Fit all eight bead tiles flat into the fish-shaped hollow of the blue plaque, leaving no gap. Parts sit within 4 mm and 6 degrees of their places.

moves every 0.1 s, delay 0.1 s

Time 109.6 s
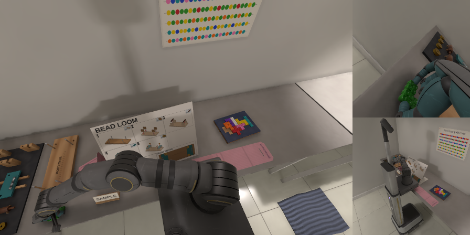C554 R375678251500600500404500471022t514515590i514562591m505536556e469598277

R503442505500504501500
R506427510500506500500
R510417517500508500500
R516414526500509499500t500508498m500501499
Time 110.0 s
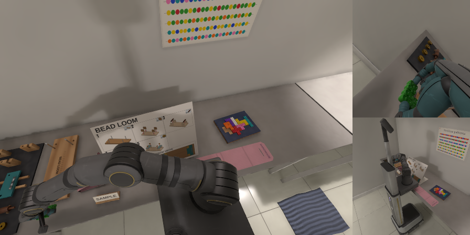C554 R375660253500600500403500475022t514515591i514562591m506536554e472587278

R522416535500510499500
R528421544500511499500
R533428552500511500500
R538436558500512500500
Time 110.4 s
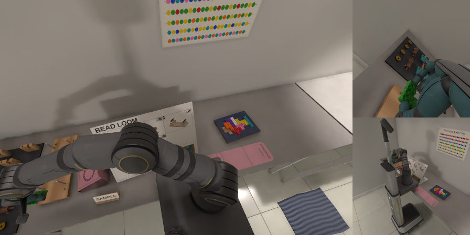C554 R382634264500600500401500486022t514515591i514562591m505537553e482569281

R543443563500513500500
R548451566500513499500
R552457568500514499500
R556464569500514499500
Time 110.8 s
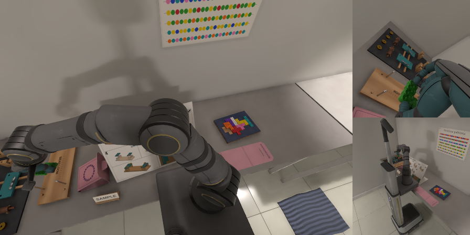C554 R396615283499600500400499501022t514515591i514562591m505537553e497555285

R560469568500514499500
R563474567500514499500
R566478566500515499500
R569482564500515500500
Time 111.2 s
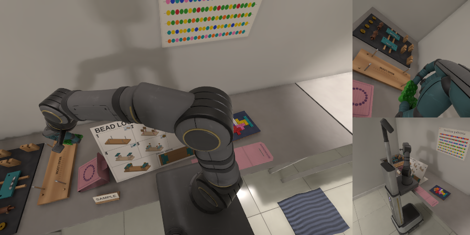C554 R414605305500600500401500516022t514515591i514562591m505537553e514547284

R573486562500516500500
R576489559500516500500
R578492556500516499500
R580495552500515499500
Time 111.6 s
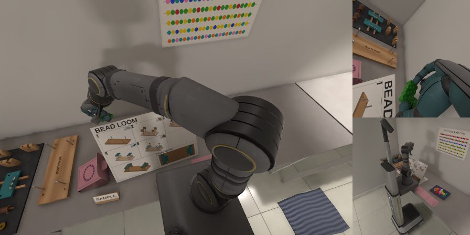C554 R437601324499600500406499533022t514515591i514562591m505537553e526544275

R582497549500515499500
R585499545500515500500
R587499541500516500500
R589500538500516499500
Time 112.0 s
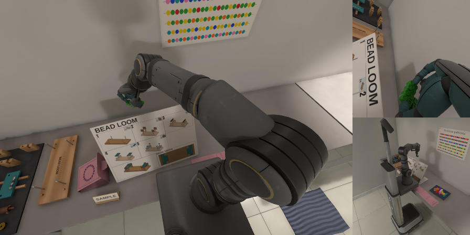C554 R464600339499600500413499549022t514515591i514562591m505537553e532543266

R590500533500516499500
R591500530500516499500e502502488
R592502525500515499500
R593504522500515499500
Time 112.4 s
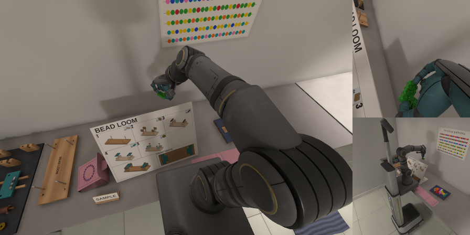C554 R492600349499600500423499563022t514515591i514562591m505537553e535544261

R593508518500515499500
R593514515499515499500
R592521511499515499500
R590529508499514499500
